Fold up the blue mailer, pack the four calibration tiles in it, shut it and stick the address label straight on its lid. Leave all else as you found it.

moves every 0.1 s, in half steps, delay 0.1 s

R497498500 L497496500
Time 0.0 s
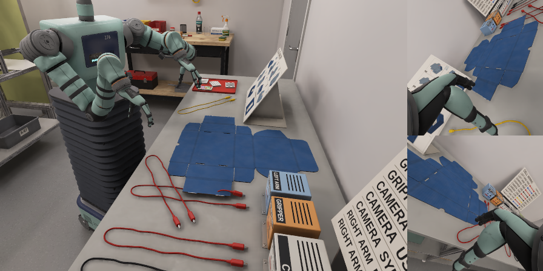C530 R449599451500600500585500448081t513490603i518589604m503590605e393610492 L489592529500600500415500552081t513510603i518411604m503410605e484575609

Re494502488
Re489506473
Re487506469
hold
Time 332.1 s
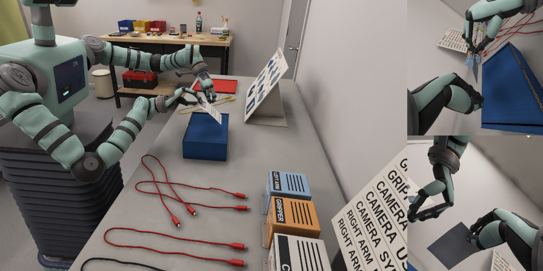C530 R501585460594534492534406497000t514535603i519543605m503543605e419613400 L512595486525597497457514589000t511466604i519460605m504458605e449578562

R499498502t501511496i498490495m501494496
R499504502
R499512502500502500500
R500522503
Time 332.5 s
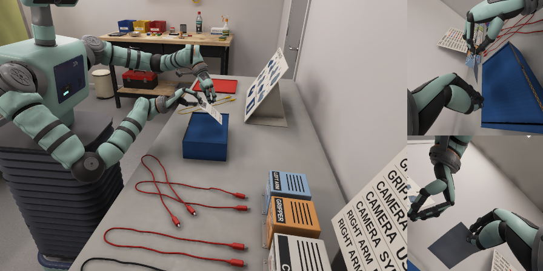C530 R501586461594534491534406497000t514534604i520542604m503543604e419613400 L512596486525597497457514589000t511466604i519460605m504458605e449578563

R502526504500502500500
R500522503500502500500
R499514502500502500500
R499506502
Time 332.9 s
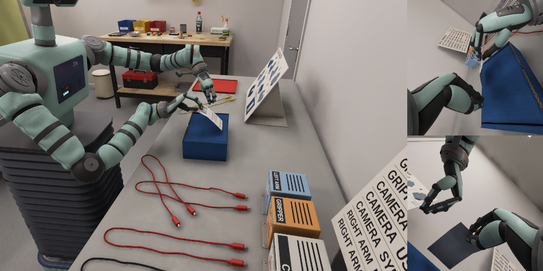C530 R502592461593534490534406496000t514534604i520542604m503543604e418614402 L512596486525597497457514589000t511466604i519460605m504458605e449578563

hold
R497498500
hold
hold
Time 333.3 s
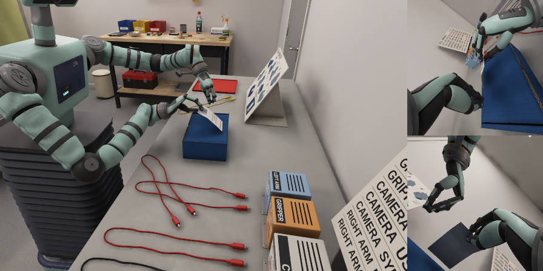C530 R502593462593534489534406496000t514534604i520542604m503543604e418615403 L512595486525597497457514589000t511466604i519460605m504458605e449578563

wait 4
R497496500
hold
Rt501512495i497489495m501494497
hold
R498498499 L498498496
R497504500500504500500 L501500486502502501500
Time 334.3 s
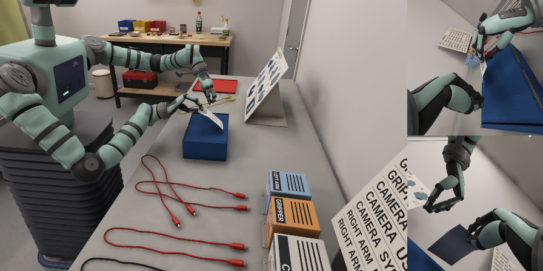C530 R502593462593534489534406496000t514533604i522540604m504543605e418615403 L512596486525597497457514589000t511466604i519460605m504458605e449578563

R495512503500506500500 L505502471502504501500
R496514502 L510506452503508500500
R497514500 L515508437504510501500
R494518498 L515510430506510502500
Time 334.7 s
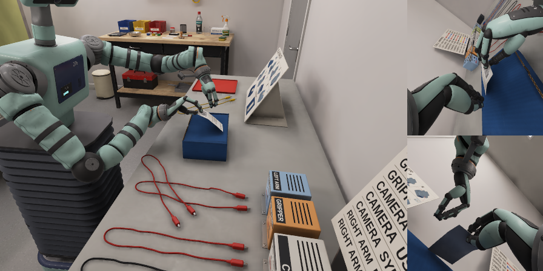C530 R502596462593534487534406495000t514533604i522540604m504543605e416616405 L515598476523597497462512592000t511466604i519460605m504458605e452577553

R490520500 L515512430504510501500
R486522502t502514495 L513518436504508501500
R483524502 L512524443504508501500
R486522502 L507526462503506500500
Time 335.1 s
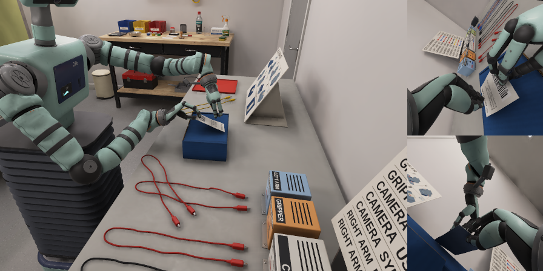C530 R500601462593534487534406495000t514533604i522540604m504543605e415618405 L518602464522598499468508594000t511466604i519460605m504458605e454576541

R489520501 L501526483
L498526496
R496502502 L497524500
Rt503514494 L496518502
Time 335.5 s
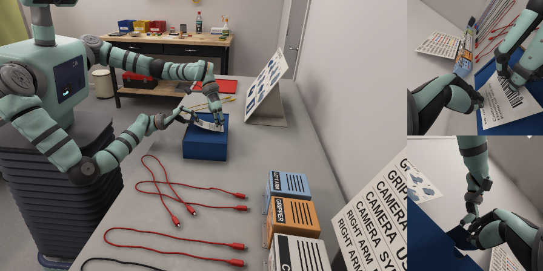C530 R498605463593534487534406495000t514533604i522540604m504543605e412619404 L519608460522598500469507595000t511466604i519460605m504458605e454577534

L497514500
L499510502
L499514502t502489496i499503498m500502499
Lt503482493i499508496m500505498
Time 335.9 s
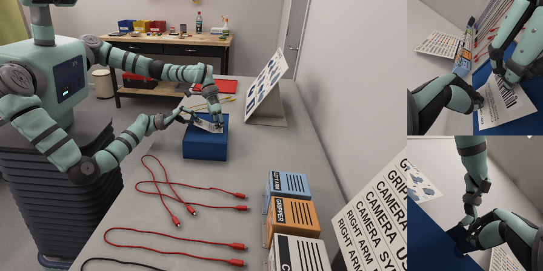C530 R498605463593534487534406495000t515533604i522540604m504542604e412619404 L519610460522598500469507595000t511466604i518461604m504458605e454579534

Lt504480491i498510495m500505497
Rt503516494m500496498 Lt504481492
Li498505497
Rt502512496i495492496m500497499 Li499505497
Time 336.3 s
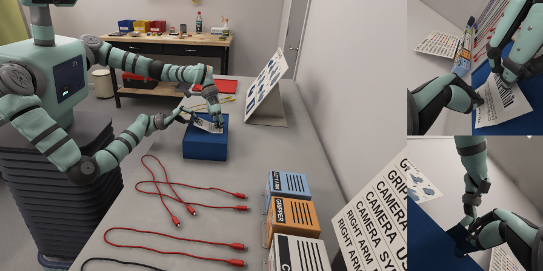C530 R498605463593534487534406495000t515533604i522540604m504542604e412619405 L519610460522598500469507595000t509462602i517466602m503458605e454579534

R500494500t500504499i498498499m500499499 L500512500i499506497
Rt500499500i501500500m500500499 L500516500
R497494500t500498500i501501500m500501500
R496492499t500498500i501502500m500502500
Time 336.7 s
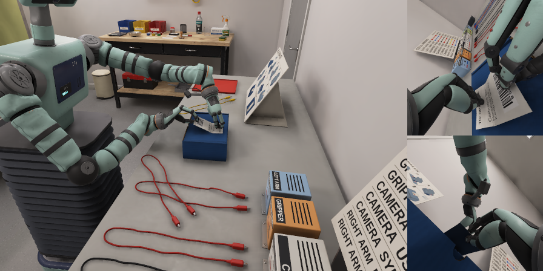C530 R498604463593534487534406495000t514531604i522541604m503542604e412619405 L519610460522597499469508595000t509461602i517467602m503457605e454579534

R496490499t500498499m500503500 Li499504498
R492490501t499496499i501508500m500508500
R489492501t499496499i498509501m500508501 Lt506485494
R484490500t498498499i497508501
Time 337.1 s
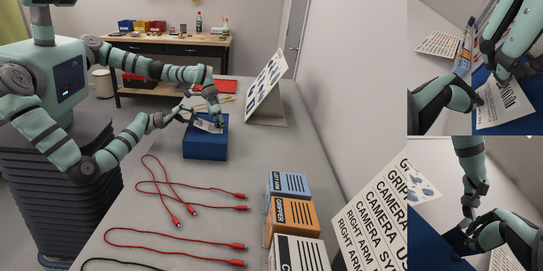C530 R497603463593534487534406495011t514524605i523546604m503548604e412619405 L519610460522597499469508595000t509461602i516468602m503457604e454579534

R479490501m500503501 Li500504498
R475492503i497502500
R471492505t498504499m500501500e491506498
R471492505t498505499
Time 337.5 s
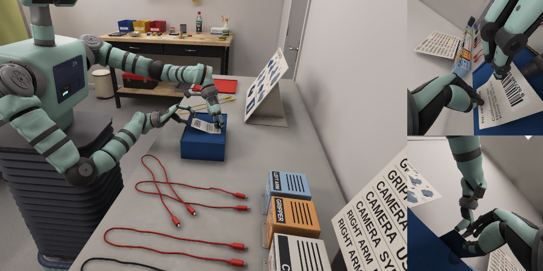C530 R494603463593534487534406495020t513520605i519552605m503552605e411620404 L518610460522597499470508595000t509459602i517468602m503457605e454579534

R478494502t499506499
hold
R493498502
Rt500502500
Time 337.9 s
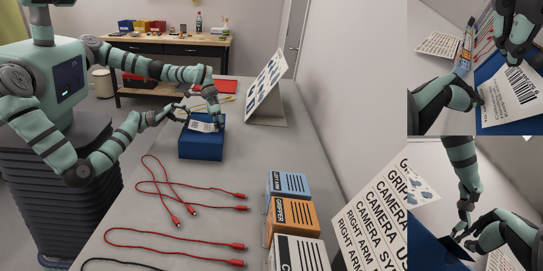C530 R490602463593534487534406495016t512524604i518552605m503552605e409622404 L518610460522597499469508595000t509459602i517468602m503456605e454579534

hold
hold
R501498498
hold
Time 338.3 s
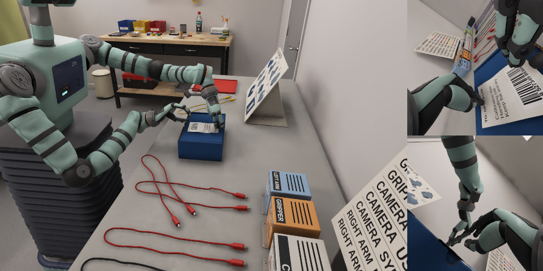C530 R490602464593534487534406495014t512526604i518552605m503553605e409622404 L518610460522598499469508595000t509459602i517468602m503456605e454579534

R484488487t500494500i500506500m500507500 L502508504
R455468466t500488500i500512500m500512500 L503494505
R445456440t501484500i500517500m500516500 L495484506
R455456415t501486500i500514500m500514500 L475480506
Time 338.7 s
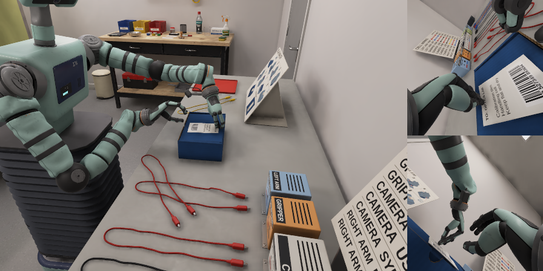C530 R485598459593535487535406495030t512518604i518560605m503561605e406623401 L519610460522598500469507595000t509459602i517467602m503456605e454579534

R467458401t500491500e472476408 L458488507i499504498
R472460398t500495500e474464402 L451502507t505487494
R480466410e474462415 L461512504
R486474432e479466437 L482518503t504488495i498503498
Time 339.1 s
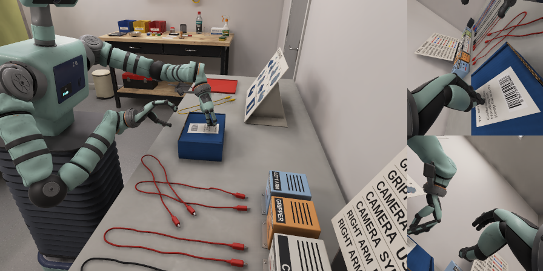C530 R478590438593535488534406495052t513507604i518571605m503572605e398619382 L511609462522597500469507595000t510458602i518467602m503456605e453581541

R491482460 L496520502
R495492483 L499518502
L500522503t505489495
Lt506487493i500505497
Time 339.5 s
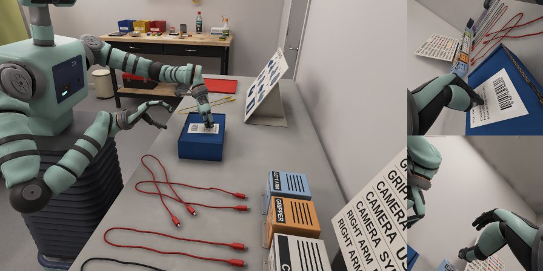C530 R476587430593534487534406495053t513507604i518571605m503572605e395613372 L509610461523597499469508595000t509459602i517467602m502456605e452583542

L502512501
L503496503
L493484505t506487494i500504498
L475480506
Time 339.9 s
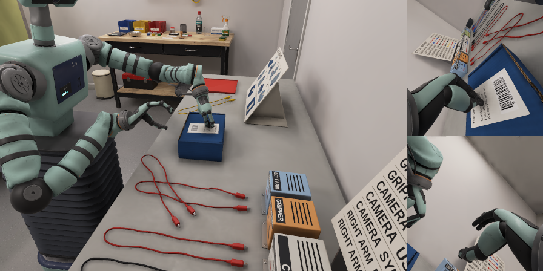C530 R477587430593534487534406495053t513507604i518571605m503572605e395614372 L510610461522598500469507595000t509458601i516469601m502456605e452583541

L457488506
L450500508
L461510507
L482518503
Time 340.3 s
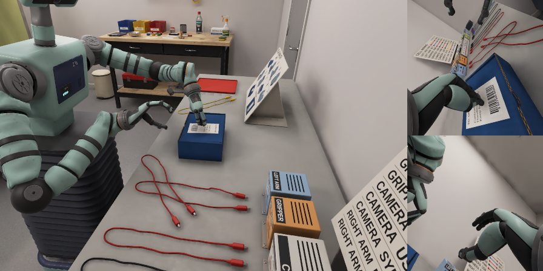C530 R476587430593534487534406495053t513507604i518571605m503572605e395614372 L501609463522597500469507595000t509458601i517468601m502455605e451584547

L497520500t504495499i501498500m501505498
L500518500t503503503i502493502m501502500
L499520502t502504503i502492502m500501501
Lt503497500i501498501m501503500
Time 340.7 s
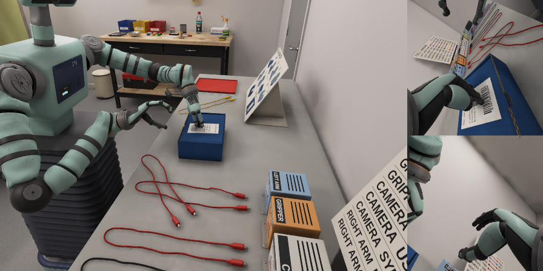C530 R476587430593534487534406495053t513507604i518571605m503572605e395614372 L500611463523597499469508595000t510457602i517466601m503456605e450585548

L500510500t504491496i500504499m501506498
L500490500t504489494i499506498m501507497
L504460511497498503500t503493496i499502499m501504498
L509426533492492504500t502510501i499488503m501492500
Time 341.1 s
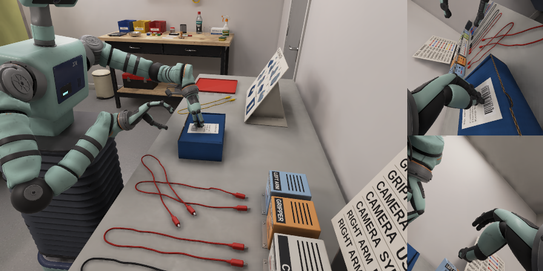C530 R477587430593535487534406495053t513507604i518571605m503572605e395614372 L501609463522598500469507595000t511456602i518466602m502455605e451585548

L514420560489488504500t503529504i502470505m500478501
L523440583491488505500t502536504i501465504m500478501
L530456596489488507500t503533503i501474502m501483500
L533462599489488507500i499486499m501490499
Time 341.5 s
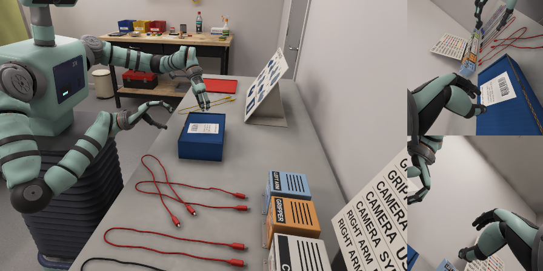C530 R476587430593534487534406495053t513507604i518571605m503572605e395614372 L505595477519598494461513591034t512482606i519437607m503435606e451578557

L529468585491490505500t500507499
L518476561493492502500
L508484535496496502500
L503490515
